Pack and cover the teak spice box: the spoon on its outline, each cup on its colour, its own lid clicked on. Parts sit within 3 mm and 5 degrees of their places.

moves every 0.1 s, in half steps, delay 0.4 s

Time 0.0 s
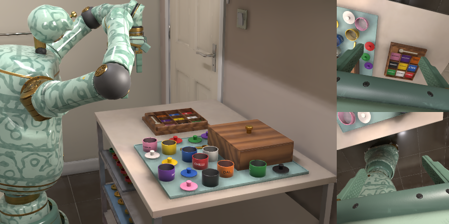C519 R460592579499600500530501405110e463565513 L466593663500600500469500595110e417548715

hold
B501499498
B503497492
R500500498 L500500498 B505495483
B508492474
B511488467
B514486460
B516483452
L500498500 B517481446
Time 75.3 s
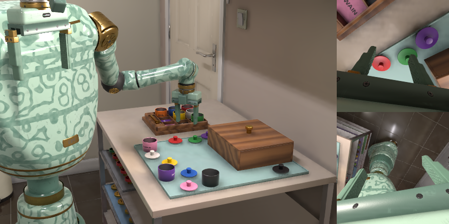C519 R435548463500600501443501418110e375516430 L516648656500600501589500455065e445603655

L515500393e549508480
L517500393498500500500e554508475
L515500393e556508468
L515500393e558510461
L515500391498500500500e559512453
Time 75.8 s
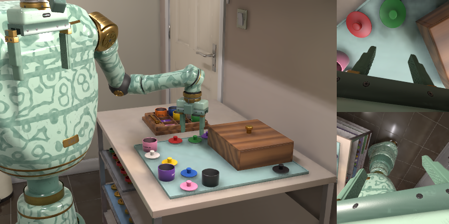C519 R435548463500600501443501418110e375516430 L521648627500600501590500456065e455605652

L517500391e559514445
L517500393e554516435
L515500393e548516427
L515498393e543514422
L514498398e538512419
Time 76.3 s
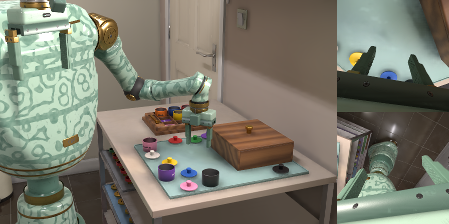C519 R435548463500600501443501418110e375516430 L525649595500600500590500456065e471608641

L512500413e530508427
L510500432e521504441
L506500457e511502462
L501498479
L500498490
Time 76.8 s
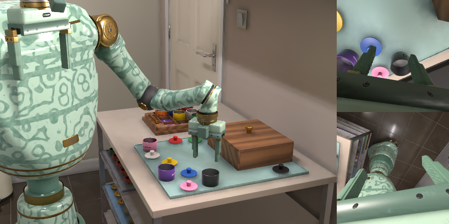C519 R435549463500600501443501418110e375516430 L530649568500600500590500456065e482611620

L501500494
hold
hold
L500498500
hold
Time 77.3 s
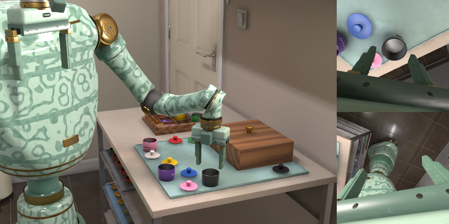C519 R435548463500600501443501418110e375516430 L530649562500600500590500456065e484611614

L500502500500500500503
L500522502
L502540501
L502542500500498500500
L500534500
L500518500
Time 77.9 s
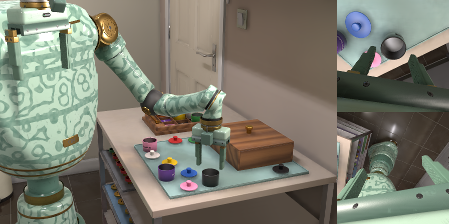C519 R435548463500600501443501418110e375516430 L531650561500600500590500456068e484612614

hold
hold
hold
L498500500500500500481
hold
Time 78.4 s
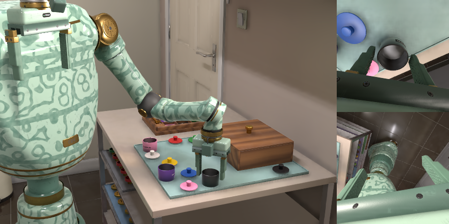C519 R435548463500600501443501418110e375516430 L531658562500600500590500457068e482613613

hold
hold
L500484502
L499458504e507494502
L496448528e504492524
L489462566e492490560
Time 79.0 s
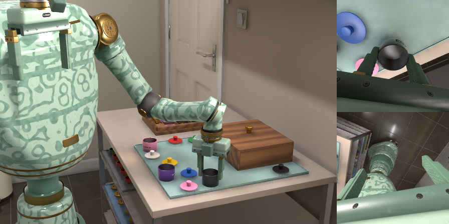C519 R435548463500600501443501418110e375516430 L531658561500600500590500457054e481613613

L484480596e479488583
L482488605e468486590
L480492606e463484585
L481494608e456482581
L483494607500502500500e452480573
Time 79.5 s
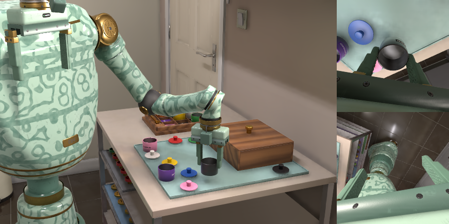C519 R435549463500600501443501418110e375516430 L530649571501600500590499457054e480611624

L483494609e448480566
L483496607e445482554
L482496605e445484544
L482494605e445488536
L483494607e445490530
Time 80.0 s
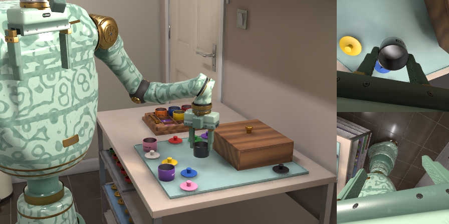C519 R435549463500600501443501418110e375516430 L525647599500600499590499456054e467606645

L483496607e450490522
L483496607502500500500e455492517
L481496608e458492514
L480494606e465494510
L480494606
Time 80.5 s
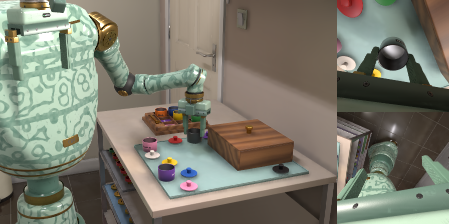C519 R435548463500600501443501418110e375516430 L520645630500600498590499456054e452603654

L482496605
L483496607502502500500
L480496606
L481496599e499496504
L484496588
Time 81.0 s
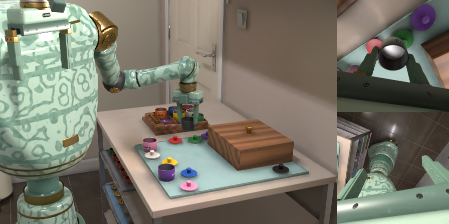C519 R435548463500600501443501418110e375516430 L515644656500600499589499455054e444601657

L489498566
L493498541
L497498521
L497500513
L498500507
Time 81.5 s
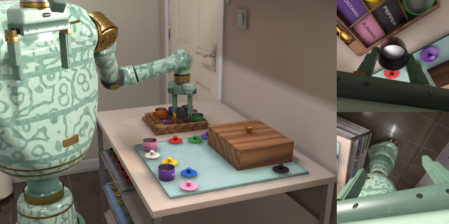C519 R435548463500600501443501418110e375516430 L511642683500600499589500454054e443599660

hold
hold
L512508522
L523516542
L519528535
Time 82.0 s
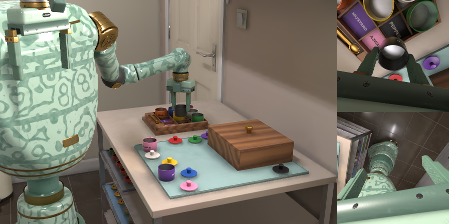C519 R435548463500600501443501418110e375516430 L510642686500600499589500455054e444598660

L508538517
L503538503
L500534500
L500530500
L500526500
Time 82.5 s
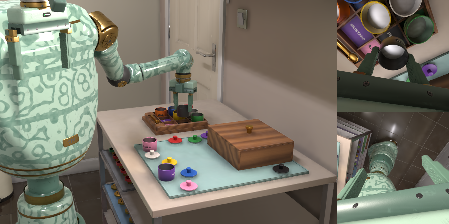C519 R435548463500600501443501418110e375516430 L514648693499600499589500454054e450598660

L500516498
hold
hold
L500500500500500500511
hold
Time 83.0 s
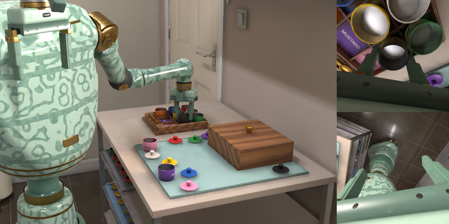C519 R435548463500600501443501418110e375516430 L514656693500600499589500454054e451600658

hold
hold
L500484498e498502499
L499456496e495496503
L493450471
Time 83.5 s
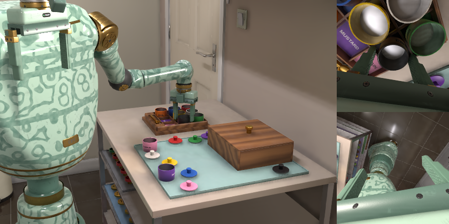C519 R435548463500600501443501418110e375516430 L514656693500600500589500454065e451600658

L487468429
L484488399
L483496389e458522479
L481502389498498500500e464518480
L483504389e471514482
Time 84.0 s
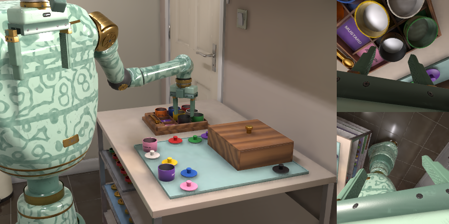C519 R435548463500600501443501418110e375516430 L513648685500600500589500455065e446601657

L483502389e478510485
L481502387e483510488
L483504387e491510488
L483504387499500502500e499510488
L483502389e507510488
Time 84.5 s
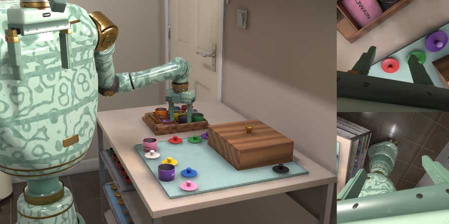C519 R435548463500600501443501418110e375516430 L509648659501600501589500455065e437606652

L483504389e514510488
L483504387e521512487
L483502387e529514483
L483502389498498500500e536516477
L483502389e546516477
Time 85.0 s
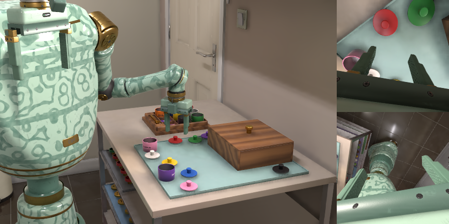C519 R435548463500600501443501418110e375516430 L504648626500600501589500455065e437608649

L483502389e562506485
L483502389e571506481
L482500391e578504473
L484500401499500502500e572506464
L487500421e559502465
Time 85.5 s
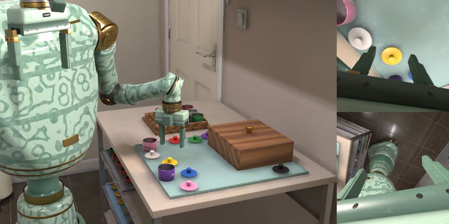C519 R435549463500600501443501418110e375516430 L500649599501600501590500456065e448612644

L492500449e540498478
L495500472e522498488
L497500486e511502493
L498500492
L499500496
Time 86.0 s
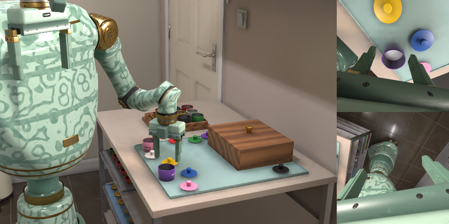C519 R435549463500600501443501418110e375516430 L496650574500600501590500456065e465613636

hold
hold
L500520500500500500503
L500538498
L500540498
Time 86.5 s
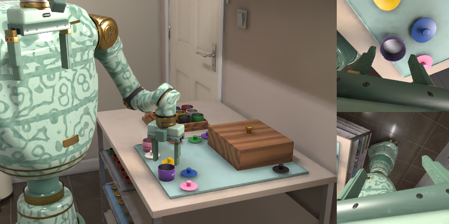C519 R435548463500600501443501418110e375516430 L496650572500600500590500456065e467613635

L500530500
L500516500
hold
hold
hold
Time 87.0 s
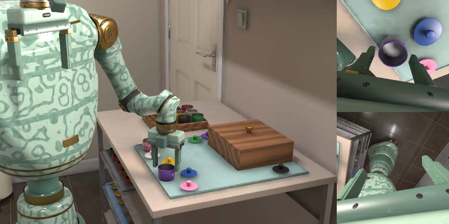C519 R435548463500600501443501418110e375516430 L496658571500600500590500456068e462615633

L500500500500500500481
hold
hold
hold
L499486502
L499458502e514492505
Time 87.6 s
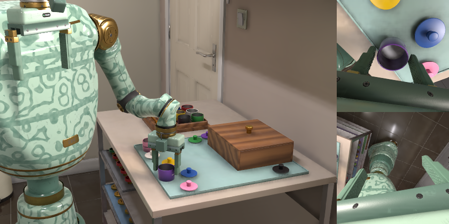C519 R435548463500600501443501418110e375516430 L496658571500600500590500456055e461615633

L498448525e512482526
L497460564500500500500e494468561
L496476594e469460584
L494484604e450456582
L494488604e437458573
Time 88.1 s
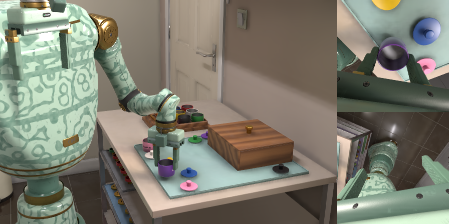C519 R435548463500600501443501418110e375516430 L496651573500600500590500456055e463613636

L496490604e428462561
L496492604e423464548
L495492606e420466536
L495490608e422470525
L495490606
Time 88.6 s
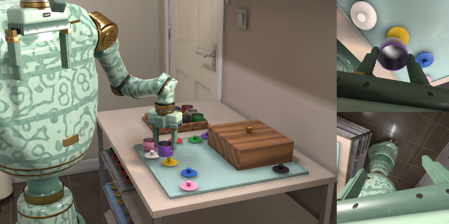C519 R435549463500600501443501418110e375516430 L494646600500600499590500456055e449603655

L495492606502500500500
L495492606
L495492606e451486500
L494490604e460492495
L494490604502500500500
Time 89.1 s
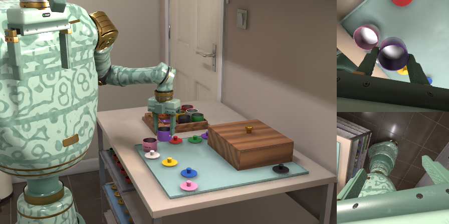C519 R435549463500600501443501418110e375516430 L493644628500600499590500456055e430594662

L495492606
L495492606
L494490604e494496501
L494492604
L494494604
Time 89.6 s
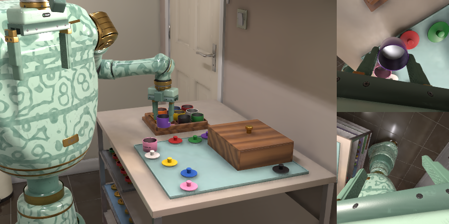C519 R435548463500600501443501418110e375516430 L492641656500600500590500456055e420590663

L496498602500502498500
L495504598
L497512579502500500500
L498518550
L498518525
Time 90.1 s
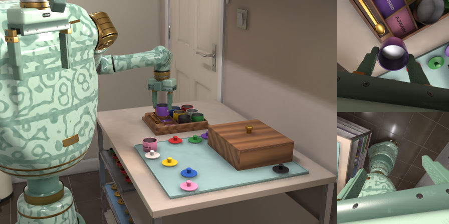C519 R435548463500600501443501418110e375516430 L491639684500600499589499455055e422588664

L500510508
hold
hold
L509508518e520510499
L519518537
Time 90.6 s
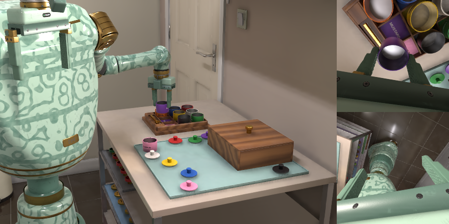C519 R435548463500600501443501418110e375516430 L490642697500600499589500455055e425589665

L518532531
L508540515
L501540504
R498500499 L500536500
L500532498
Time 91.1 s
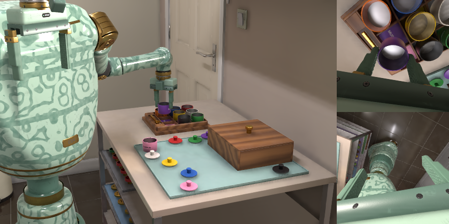C519 R435548463500600501443501418110e375516430 L493647702500600499589500455055e431591665

L500526498
L500514500
L500504500
hold
hold
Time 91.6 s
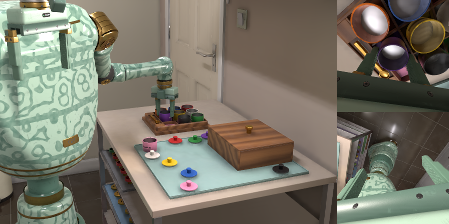C519 R435548463500600501443501418110e375516430 L493655702500600500589500455055e433595662

L500500500
hold
hold
hold
L500500500500500500511
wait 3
L500490500500498500500
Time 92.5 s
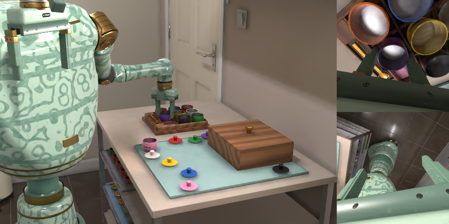C519 R435548463500600501443501418110e375516430 L494656702500600500589500455063e434595662

L498466500500494500500
L496452493500488500500
L492464467500476500500
L487484439500468500500
L483494414498468500500e454510480
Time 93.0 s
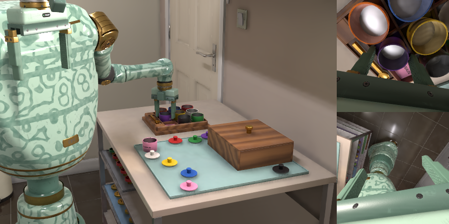C519 R435548463500600501443501418110e375516430 L494654702500600500590500456066e433594663

L481498398498470500500e451512475
L479502390498470500500e453510474
L477504390499468502500e459508477
L478504392499466502500e464508478
L480504392496464501500e470508478
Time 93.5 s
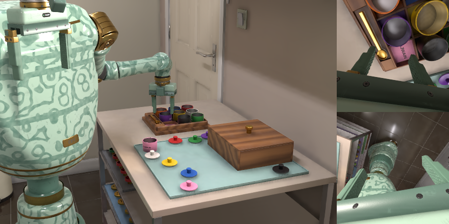C519 R435548463500600501443501418110e375516430 L491648688500600501598500479066e422594660

L479504390496464501500e474510478
L479504390498464500500e480512476
L480504392498464500500e486514477
L482504399498468500500e492516477
L485504419499474502500e497518478
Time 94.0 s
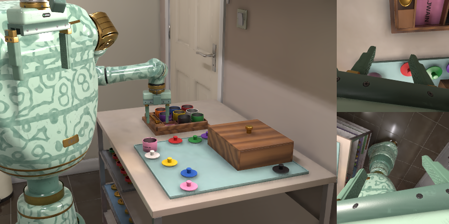C519 R435548463500600501443501418110e375516430 L484649656500600501599500513066e412597653

L490502441498480500500
L494500466498490500500
L497500486498496500500
L499500496
hold
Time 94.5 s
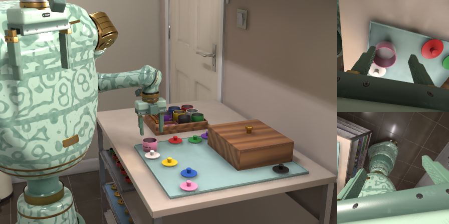C519 R435548463500600501443501418110e375516430 L480649633500600501593499538066e409601647

hold
L500522498500500500503
L501540496
L499540496
L500530500
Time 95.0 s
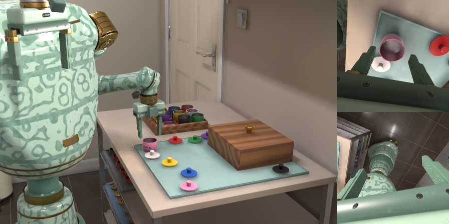C519 R435548463500600501443501418110e375516430 L480649630500600500591500541066e409601647

L500518500
hold
hold
hold
L498498500500500500480
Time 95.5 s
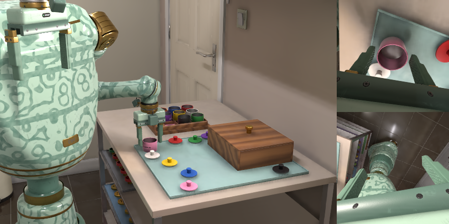C519 R435548463500600501443501418110e375516430 L480658630500600500591500541069e408604642

hold
L500500502
Le501506496
L500500500
hold
L500486500500498500500
L500460500500496500500
L505450513500488500500
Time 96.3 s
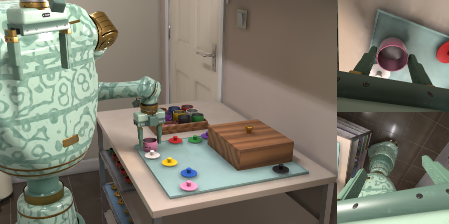C519 R435549463500600501443501418110e375516430 L480658630500600500591500541055e408605641

L515462537499474502500e519486528
L527476561499468502500e525490527
L538484581500472500500e531488534
L543486592500476500500e536486537
L544486594502476500500e537488532
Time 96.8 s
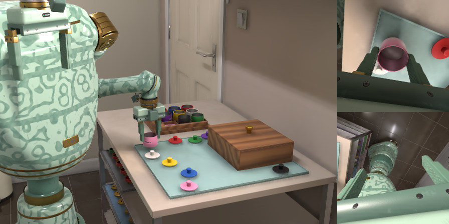C519 R435548463500600501443501418110e375516430 L481650633500600500586500551055e411602647

L544486596502472500500e540488529
L542486595502470500500e542488527
L544486596501468498500e545488526
L544488594501468498500e549488525
L537490586500472500500e548488521
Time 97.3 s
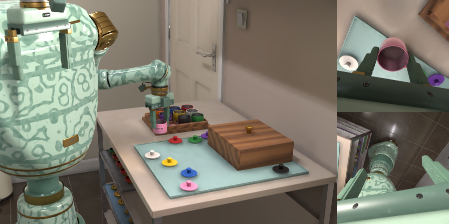C519 R435548463500600501443501418110e375516430 L491646655499600499573501569055e421599656

L532492571502478500500e543490516
L521494551502484500500e531494509
L511496528502490500500
L505498511
hold
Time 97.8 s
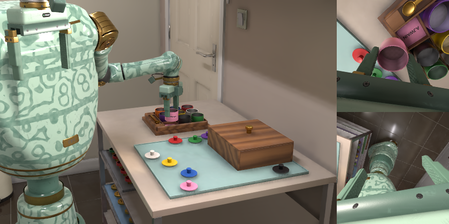C519 R435548463500600501443501418110e375516430 L502643679500600499551501586055e433595662

hold
L479508513
L461516524
L465528519
L483536508
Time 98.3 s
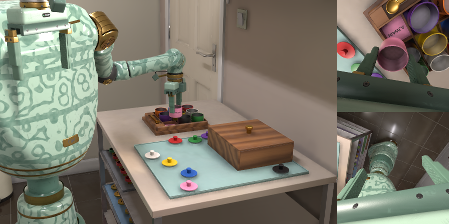C519 R435549463500600501443501418110e375516430 L505643684500600500546500589055e436595663

L497538503
L500534500
L500532500
L498528500
L500514500
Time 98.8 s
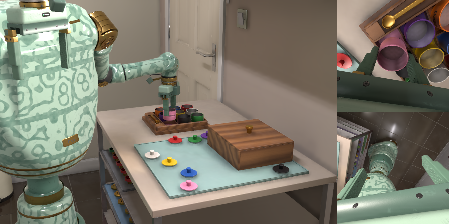C519 R435548463500600501443501418110e375516430 L499650688500600499546500589055e432598659

hold
hold
hold
L498500500500500500511
hold
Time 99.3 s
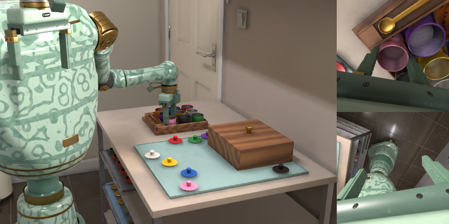C519 R435548463500600501443501418110e375516430 L499656688500600500546500589055e433600657

hold
hold
L500484500500500502500e500500502
L500460500503504503500
L502454483506510507500
L504470456509518512500
